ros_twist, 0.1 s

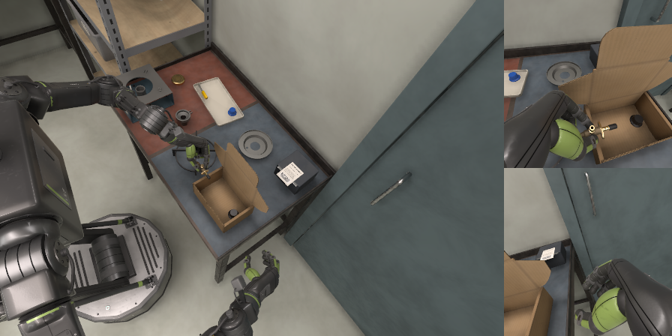R 492 -371 139, 19 75 -63, 97 -25 0, 34, tips 15 23 124, 21 71 125, 4 71 125, -12 72 122, -28 74 109. L 466 -26 127, -3 -60 -80, -96 -20 19, 2, tips 15 -34 124, 16 -56 125, 7 -45 63, -10 -43 56, -22 -42 51. Base. Camera 298 -475 997, 32 38 -87, 88 -46 13

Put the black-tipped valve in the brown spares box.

right_twist: {linear: {x: 0.000, y: 0.000, z: 0.000}, angular: {x: 0.00, y: 0.00, z: 0.00}}
right_gripper: {position: 0.033}
right_thumb: {thumb_x: 0.000, thumb_y: 0.000, thumb_z: 0.000}
right_index: {index_x: 0.000, index_y: 0.000, index_z: 0.000}
right_middle: {middle_x: 0.000, middle_y: 0.000, middle_z: 0.000}
right_ring: {ring_x: 0.000, ring_y: 0.000, ring_z: 0.000}
right_little: {little_x: 0.000, little_y: 0.000, little_z: 0.000}
left_twist: {linear: {x: 0.025, y: -0.207, z: 0.016}, angular: {x: 0.29, y: 0.16, z: -0.53}}
left_gripper: {position: 0.000}
left_thumb: {thumb_x: 0.000, thumb_y: 0.000, thumb_z: 0.000}
left_index: {index_x: 0.000, index_y: 0.000, index_z: 0.000}
left_middle: {middle_x: 0.000, middle_y: 0.000, middle_z: 0.000}
left_ring: {ring_x: 0.000, ring_y: 0.000, ring_z: 0.000}
left_little: {little_x: 0.000, little_y: 0.000, little_z: 0.000}
cmd_vel: {linear: {x: 0.000, y: 0.000}, angular: {z: 0.00}}
